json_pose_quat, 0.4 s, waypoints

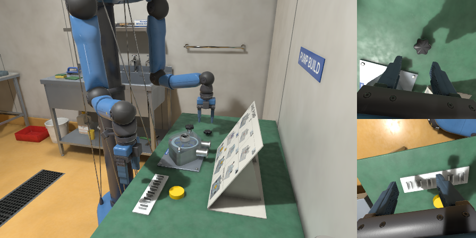R 436 -350 115, 0 0 -100, -38 92 0, 75. L 378 233 103, 0 0 -100, 87 49 0, 57. Base. Camera 995 -783 596, -57 72 -38, 79 62 -2
{"right": {"position": [0.436, -0.350, 0.115], "rotation": [0.002, -0.194, 0.981, 0.002], "gripper": 0.075}, "left": {"position": [0.378, 0.233, 0.103], "rotation": [0.002, 0.504, 0.864, 0.000], "gripper": 0.057}, "base": [0.000, 0.000, 0.000]}

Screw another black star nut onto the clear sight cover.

{"left": {"position": [0.380, 0.254, 0.061], "rotation": [0.001, 0.207, 0.978, -0.001]}}
